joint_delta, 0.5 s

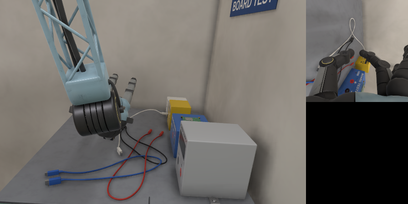R joints 47 70 18 102 -106 -53 23, 717 -103 105, 51 77 -38, 33 23 91, 13, tips 0 -19 176, 30 124 157, 0 17 178, -30 125 157. Torso joints 684. Camera 413 -744 378, 55 79 -29, 83 -55 7

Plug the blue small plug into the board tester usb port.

R427434417495361506614499t500500500i500500500m500501500r500500500 T497
